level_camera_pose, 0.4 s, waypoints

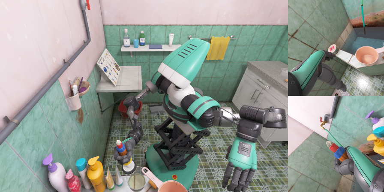R -66 562 318, 31 -17 -93, -95 -3 -31, 0, tips 19 54 112, 21 45 94, 5 35 72, -9 29 67, -19 29 68. L 304 529 273, 0 100 0, 46 0 89, 96, tips 15 12 123, 21 -106 124, 4 -106 125, -13 -107 122, -28 -104 102. Base. Camera 1660, 0 59 81, 100 -1 0
R483641330531483407405497469000t500500500i500500500m500500500r500500500l500500500 L576632318500600500546500589096t500500500i500500500m500500500r500500500l500500500 B500500500

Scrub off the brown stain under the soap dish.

R477647349527483405404491474000t506529478i499487492m501500491r500502497l502500498
